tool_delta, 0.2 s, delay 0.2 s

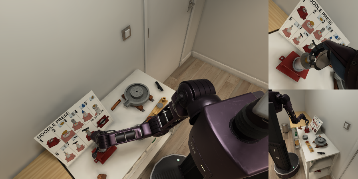R -270 909 304, 0 100 0, -77 0 64, 17, tips 7 23 103, 21 53 105, 5 53 105, -9 36 47, -18 35 43. Base. Camera 1097, -5 80 59, 100 7 0

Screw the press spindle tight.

R501499500500500500519t502489500i500511500m501513499r500499502l500499502 B500500500
